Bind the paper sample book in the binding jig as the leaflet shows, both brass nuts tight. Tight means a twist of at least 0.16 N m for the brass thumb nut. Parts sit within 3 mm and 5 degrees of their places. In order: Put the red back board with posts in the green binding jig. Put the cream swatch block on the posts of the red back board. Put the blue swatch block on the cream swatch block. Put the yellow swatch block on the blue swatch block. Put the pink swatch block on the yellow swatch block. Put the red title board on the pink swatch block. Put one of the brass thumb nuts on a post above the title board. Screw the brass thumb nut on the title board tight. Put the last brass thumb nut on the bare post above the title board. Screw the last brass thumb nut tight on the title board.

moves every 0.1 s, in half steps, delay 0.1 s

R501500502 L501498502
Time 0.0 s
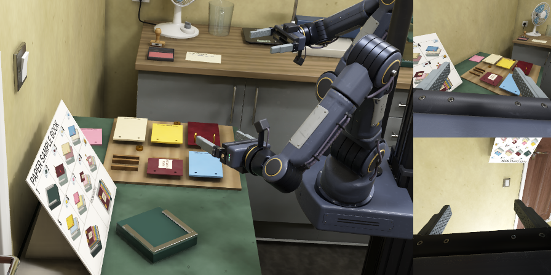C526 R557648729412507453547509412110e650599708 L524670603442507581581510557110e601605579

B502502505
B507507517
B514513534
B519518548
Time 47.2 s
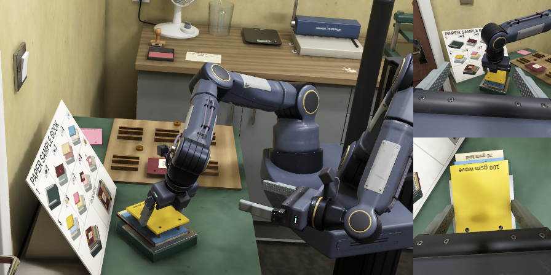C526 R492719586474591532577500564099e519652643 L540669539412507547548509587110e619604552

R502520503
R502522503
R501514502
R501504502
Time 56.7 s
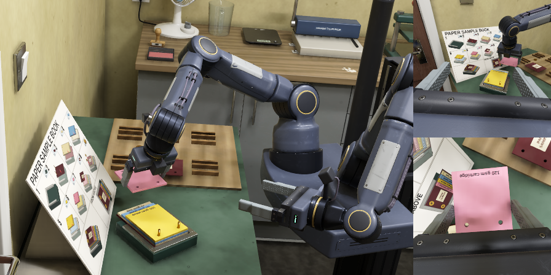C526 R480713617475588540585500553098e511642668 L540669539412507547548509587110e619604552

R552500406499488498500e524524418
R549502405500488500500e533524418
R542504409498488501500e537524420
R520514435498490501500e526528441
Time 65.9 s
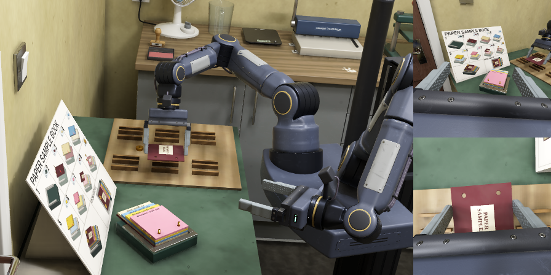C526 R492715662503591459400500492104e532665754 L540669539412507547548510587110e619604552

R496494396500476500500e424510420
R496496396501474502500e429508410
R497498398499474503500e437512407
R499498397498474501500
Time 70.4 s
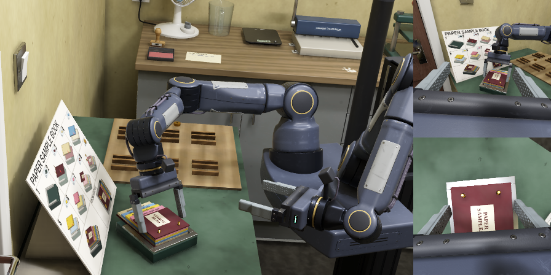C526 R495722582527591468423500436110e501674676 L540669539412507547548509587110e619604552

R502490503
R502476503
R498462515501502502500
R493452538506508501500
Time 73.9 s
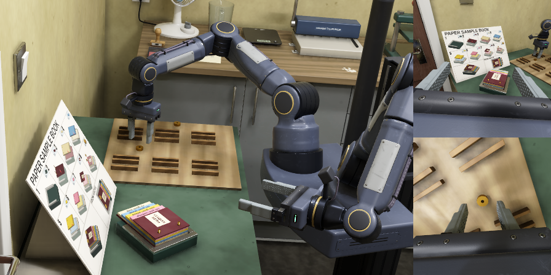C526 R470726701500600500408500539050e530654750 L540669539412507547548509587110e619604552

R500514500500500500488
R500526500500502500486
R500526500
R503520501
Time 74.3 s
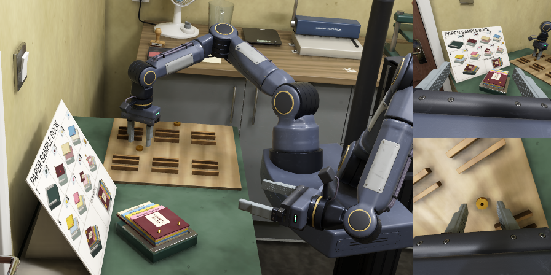C526 R470730701500600500408500540044e530655749 L540669539412507547548509587110e619604552

R503518501
R501514502
R502506499
hold
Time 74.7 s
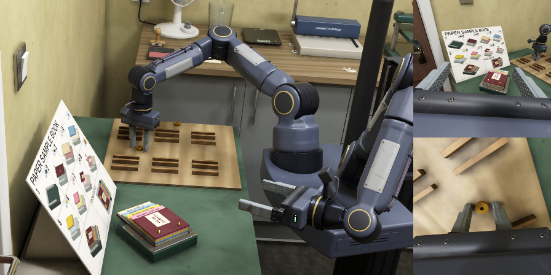C526 R470734701500600500408500540036e529657750 L540669539412507547548510587110e619604552

R503498501
R501498502500500500474
hold
hold
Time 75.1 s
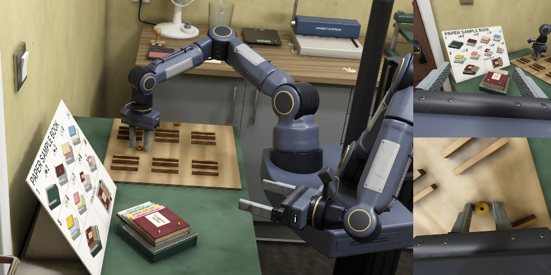C526 R470734701500600500408500540036e529657750 L540669539412507547548510587110e619604552

hold
hold
hold
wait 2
R503474501e504494502
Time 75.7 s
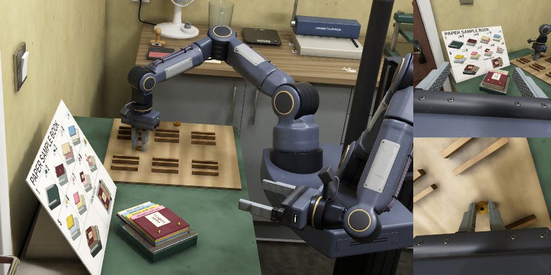C526 R470734701500600500408500540020e529657750 L540669539412507547548509587110e619604552

R502446499e507482500
R504422495501496502500
R505408485500492500500
R510422460500482500500
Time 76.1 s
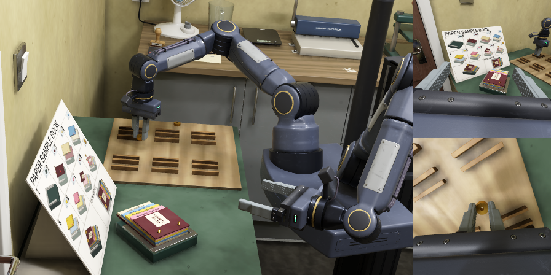C526 R471718700500600500407500537020e531650748 L540669539412507547548509587110e619604552

R513454435500470500500e481486474
R517480423500464500500e470504472
R518494420500464500500e466508469
R518498420500464500500e464510466
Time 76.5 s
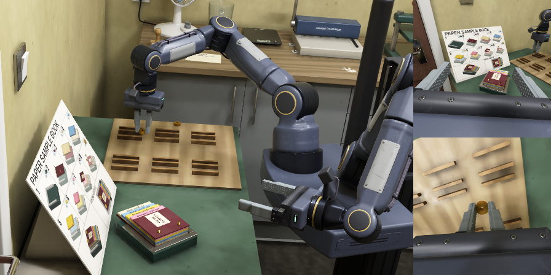C526 R474712684500600501401500513020e525648742 L540669539412507547548510587110e619604552

R519500422500464500500
R518500420498462501500
R518498420498462501500
R519498422500464500500e465512451
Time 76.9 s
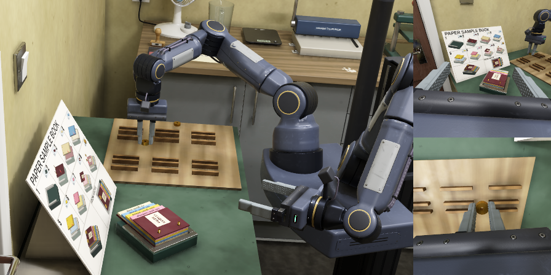C526 R477712668500600500401500488020e520649736 L540669539412507547548509587110e619604552

R517498423500464500500e463516445
R518498420500462500500e465516444
R520498419498462501500e468514442
R518498420498464501500
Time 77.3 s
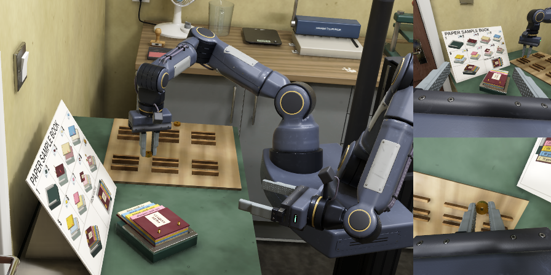C526 R480712651500600500408500460020e512652724 L540669539412507547548509587110e619604552

R516498421500464500500
R517498423500464500500
R519500422500462500500e479516433
R519498422498462501500e481518429
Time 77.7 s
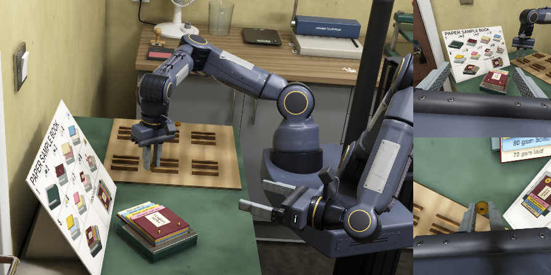C526 R484712631500600501425500434020e505655706 L540669539412507547548509587110e619604552

R518498420498464501500e485514424
R518498420500464500500e490510421
R519500422500462500500e494510423
R519500422498462501500e499510423
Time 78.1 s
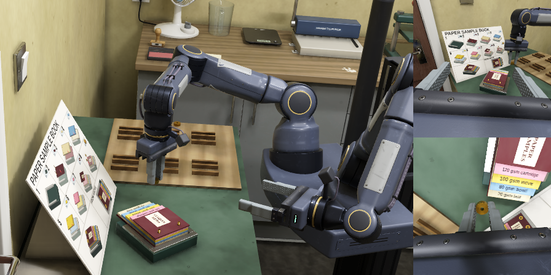C526 R487712615500600501444500417020e503657693 L540669539412507547548509587110e619604552

R517498423498464501500e502512425
R517498423498464501500
R518498420498462501500
R517498423500462500500
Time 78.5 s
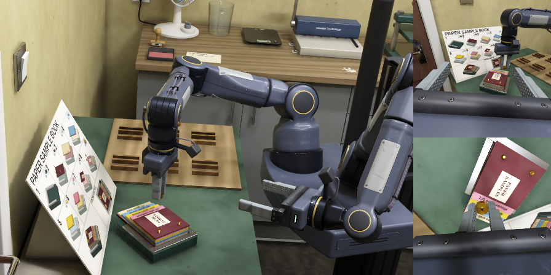C526 R491712597500600500470500405020e503659676 L540669539412507547548509587110e619604552

R517498423500464500500
R519502424498464501500e525512420
R518504427498466501500e528518425
R512512445498474501500
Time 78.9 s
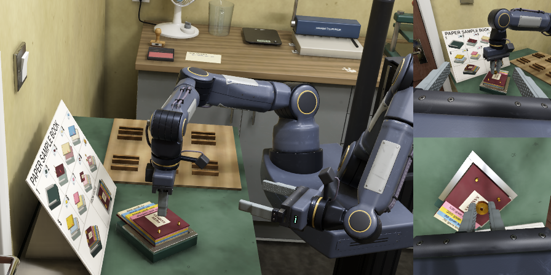C526 R494713580500600500497500400020e508660658 L540669539412507547548509587110e619604552

R507518467498484501500
R504514488498492501500
hold
hold
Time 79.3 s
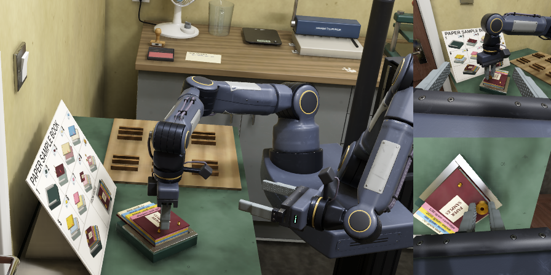C526 R496716573500600500509500400020e511663650 L540669539412507547548509587110e619604552

hold
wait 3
R500498504
hold
hold
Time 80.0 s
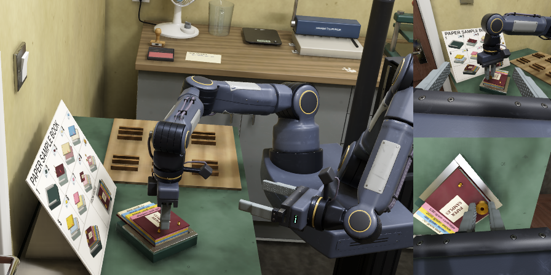C526 R495716573500600500508500400020e511663650 L540669539412507547548509587110e619604552

hold
R490504504
R483512503
R488514503
R497512502500500500500
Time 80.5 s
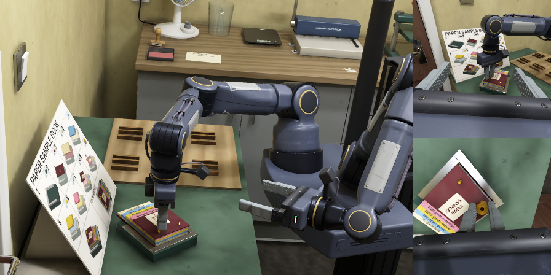C526 R493718573500600500508500400020e511664650 L540669539412507547548509587110e619604552

R499508503
R501508502500508500500
R501504502500542500500
R502500503500580500500e501502497
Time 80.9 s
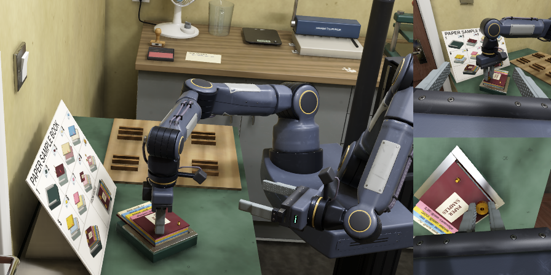C526 R493720573500600500506500400020e511665649 L540669539412507547548509587110e619604552

R502500503500598500500
R502500503500600500500
R502500503500602500500e501500497
R502500503500602500500
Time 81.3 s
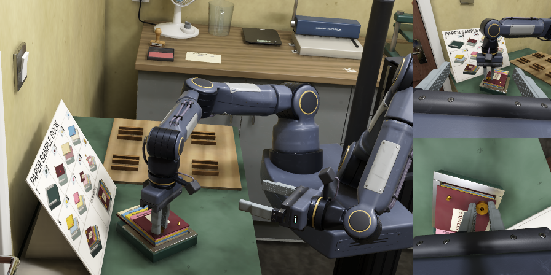C526 R493720573500600500435500424020e511664649 L540669539412507547548509587110e619604553

R502500503500602500500
R502500503500602500500e501500497
R502500503500602500500
R502500503500602500500
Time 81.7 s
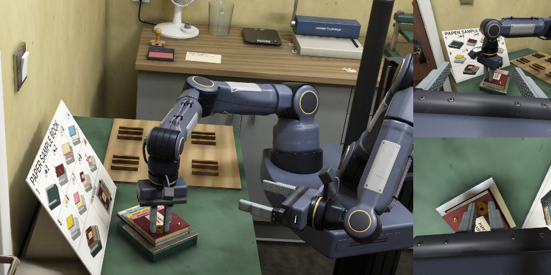C526 R493720573500600500402500482020e511663649 L540669539412507547548509587110e619604552

R502500503502602499500e503500498
R502500503502602499500
R502500503500602500500
R502500503500602500500e501498497
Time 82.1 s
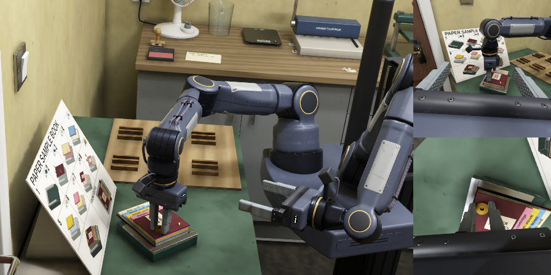C526 R493720573500600500417500556020e512663649 L540669539412507547548509587110e619604552

R502500503500602500500
R501500502500600500500
R501500502500600500500e501500494
R501500502500602500500
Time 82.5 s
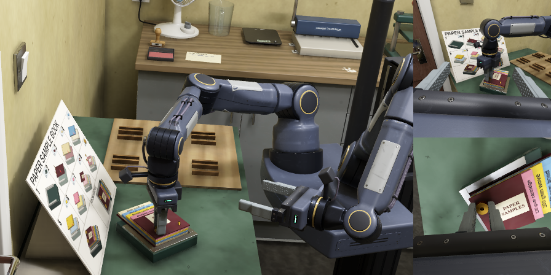C526 R493720573500600500489500599020e512661649 L540669539412507547548509587110e619604552

R501500502500602500500
R501500502500602500500e502496496
R501500502500602500500
R501500502500604500500e502496496
